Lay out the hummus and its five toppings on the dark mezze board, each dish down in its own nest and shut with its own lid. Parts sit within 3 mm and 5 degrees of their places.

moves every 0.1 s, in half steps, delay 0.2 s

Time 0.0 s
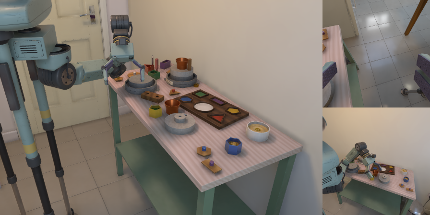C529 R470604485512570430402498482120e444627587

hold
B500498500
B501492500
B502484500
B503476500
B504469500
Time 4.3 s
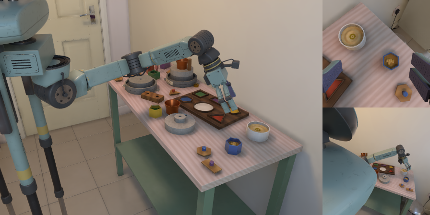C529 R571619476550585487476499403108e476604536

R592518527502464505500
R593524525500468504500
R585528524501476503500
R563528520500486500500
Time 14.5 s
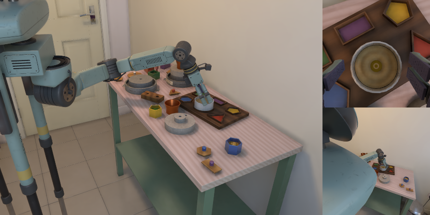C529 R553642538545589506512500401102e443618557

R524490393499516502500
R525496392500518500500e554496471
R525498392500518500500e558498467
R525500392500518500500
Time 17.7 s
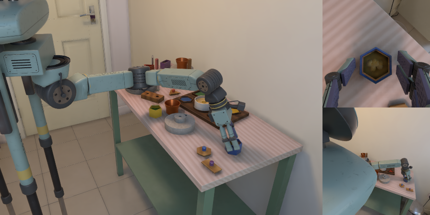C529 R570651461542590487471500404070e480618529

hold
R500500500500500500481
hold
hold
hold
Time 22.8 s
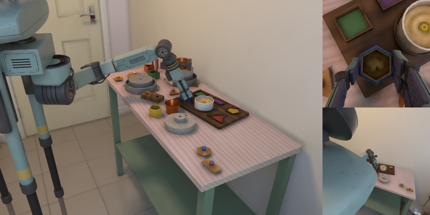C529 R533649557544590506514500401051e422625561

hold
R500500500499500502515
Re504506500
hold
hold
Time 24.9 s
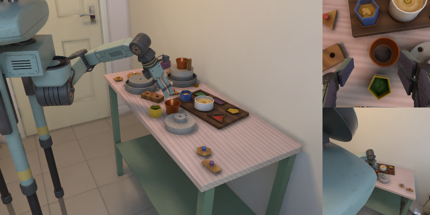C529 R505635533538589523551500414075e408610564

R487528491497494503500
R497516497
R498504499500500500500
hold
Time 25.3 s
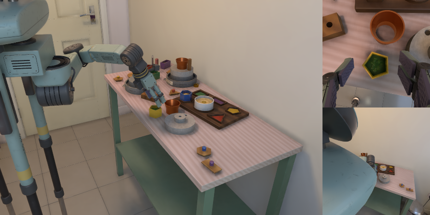C529 R496642527535590527561500421075e404605564

R500500500
R500506500
R498518499500498500500
R497532501
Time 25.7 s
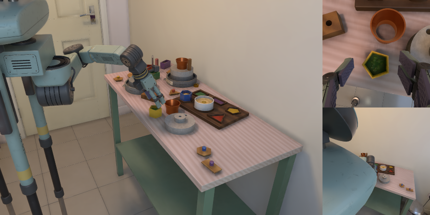C529 R496643527535590527561500421075e404605564

R499544502
R500546500500500500492
R498536499
R498520499
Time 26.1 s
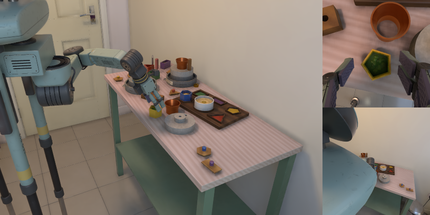C529 R496649527534590527562500422075e403608564

R500508500
hold
R500500500
R500500500500500500481
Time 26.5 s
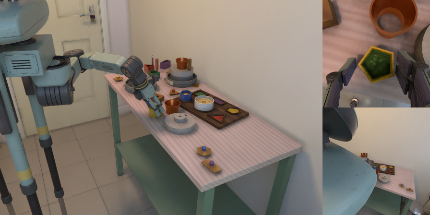C529 R496654527534590527562500422067e403611563

hold
hold
hold
hold
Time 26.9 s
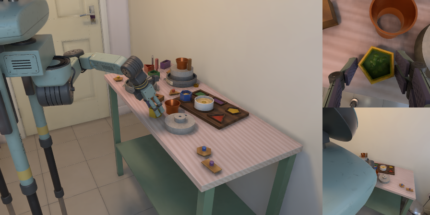C529 R496654527534590527562500422063e403611563

hold
hold
R500500500500500500490
hold
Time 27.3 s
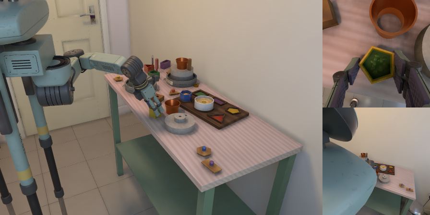C529 R496654527534590527562500422054e403611563

hold
hold
hold
R500486500
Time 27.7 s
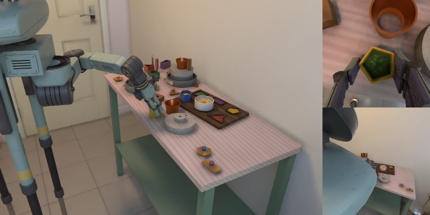C529 R496654527534590527562500422054e403611563

R502470501
R511444500500502500500
R523424500500504500500
R551420502500506500500
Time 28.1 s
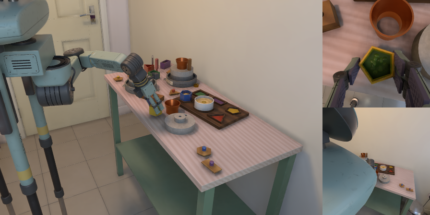C529 R496650527534590527562500422054e403610563

R577434502500510500500
R595456503500512500500
R606472502500512500500
R613486503501512498500
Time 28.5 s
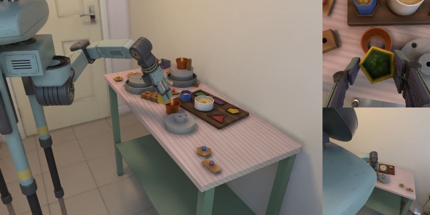C529 R508635527535590525557500418054e413601564

R613496503501512498500
R612502505501512498500
R613502503501512498500
R610502504501512496500
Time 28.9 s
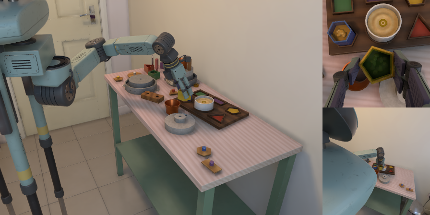C529 R531632528537591522550500414054e431597561

R613500503501512496500
R610502504501512498500
R610506504501512498500
R610512504501510496500
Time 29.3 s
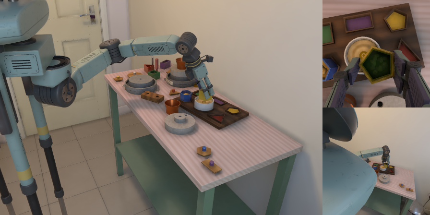C529 R554632528539590518543500410054e448597555

R608522503501510496500
R594538502501510498500
R576550504501508498500
R545548505
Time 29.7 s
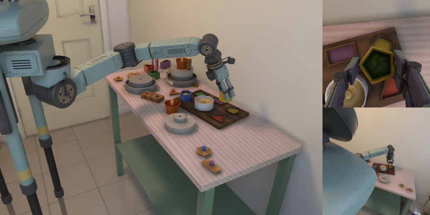C529 R574634529540590516537500407054e465597545

R518536503
R504522501
hold
hold
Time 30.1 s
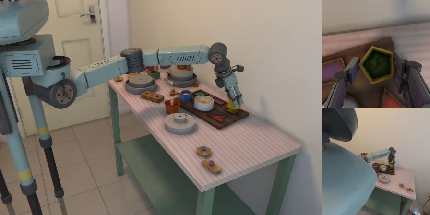C529 R585644529541590514533500406054e472601539

hold
R497508501
R497514501502502501500
R499518502
R500516500
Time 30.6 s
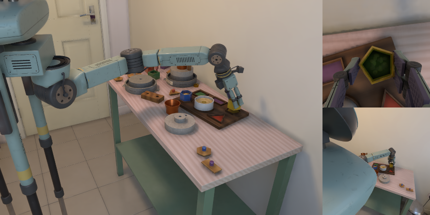C529 R585644529541590514533500406054e472602539

R500516500
R500514500
R500508500
hold
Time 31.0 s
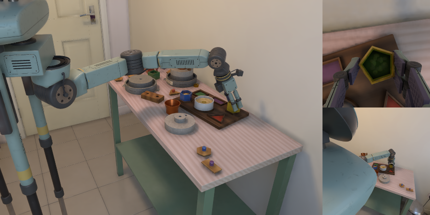C529 R585648529541590515533501405054e472604539

hold
R500500500500500500500
R500500500500500500515
hold
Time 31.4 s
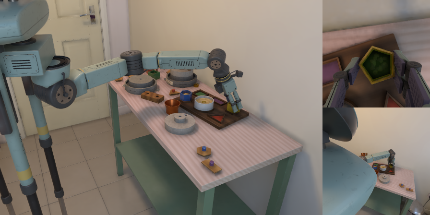C529 R585649529541590515533501405054e472604539

hold
hold
R500498500
R500488500
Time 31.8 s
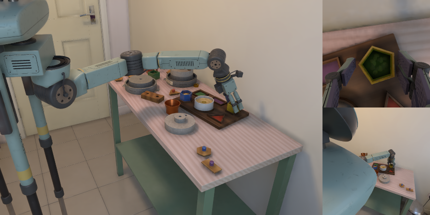C529 R585649529541590515533501405069e472605539

R500470500
R497442501
R490422505500498500500e493470502
R457430522500494500500
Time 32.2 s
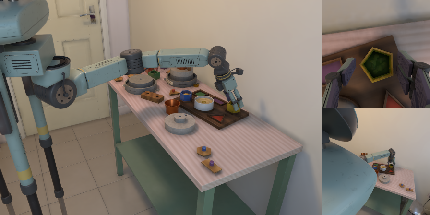C529 R585645529541590515533501405069e472603539

R425456540500490500500
R407478552501486498500
R401488552501484498500
R398496553500484500500
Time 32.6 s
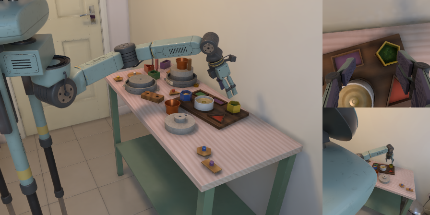C529 R577633533541590516536501407069e466598544

R398500553500482500500
R397502555500482500500
R398502553500482500500
R398502553499482502500
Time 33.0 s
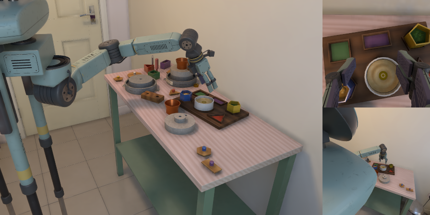C529 R554631545540589523548500412069e447598555

R396502552499482502500
R396502552500482500500
R397502555500482500500
R400504554500482500500
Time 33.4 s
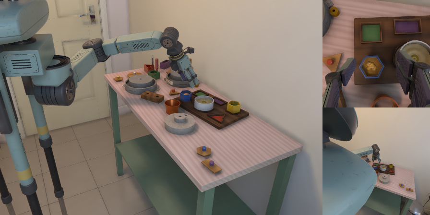C529 R533631556538588528559500419069e427598562

R399506551500482500500e407520503
R405512547500486500500e411524498
R417516543500488500500
R441520531
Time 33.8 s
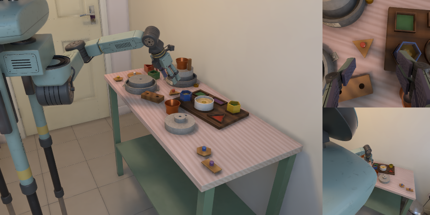C529 R514632566535588532567500426069e407601564

R465520519
R489512506
R497506503
hold
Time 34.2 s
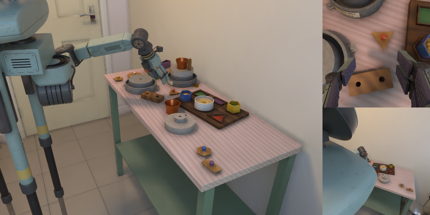C529 R501636572534588534571500430069e394605562

R500500500
hold
B500503500
B500508500
B500515500
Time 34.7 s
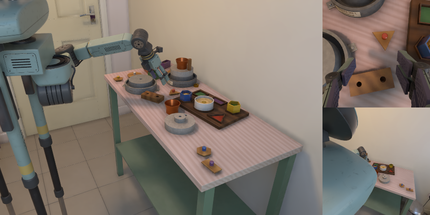C529 R501636572534588534571500430069e393605562

B500520500
B500526500
B500530500
B500535500
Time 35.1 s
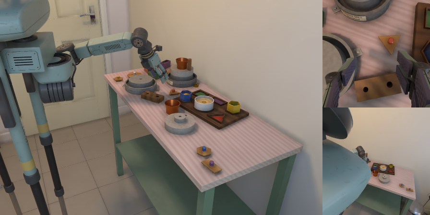C529 R500636578534588534571500430069e393605567

B500537500
B500541499
B500543499
B500543500
